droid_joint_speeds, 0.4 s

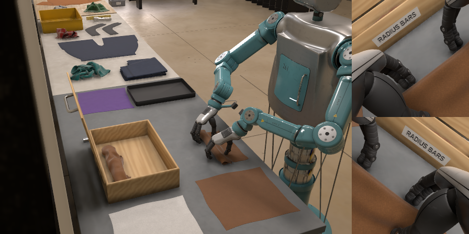R joints 46 29 -70 101 17 -62 70, 480 -55 866, 1 21 -98, 99 11 3, 54, tips 15 12 124, 21 81 126, 4 81 125. L joints 43 30 -67 102 17 -63 67, 478 65 866, 0 -21 -98, -100 10 -2, 54, tips 15 -13 124, 21 -81 126, 4 -82 125. Torso joints 372. Base. Camera 1075 1195 1736, -30 -82 -48, -94 34 0

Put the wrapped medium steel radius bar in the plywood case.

[0.00, 0.00, 0.00, 0.00, 0.00, 0.00, 0.00, 0.57, 0.000, 0.008, 0.000, 0.000, -0.013, 0.000, 0.000, -0.006, 0.000, 0.00, 0.00, 0.00, 0.00, 0.00, 0.00, 0.00, 0.58, 0.000, -0.008, 0.000, 0.000, 0.013, 0.000, 0.000, 0.008, -0.001, 0.000, 0.000, 0.000, 0.000]
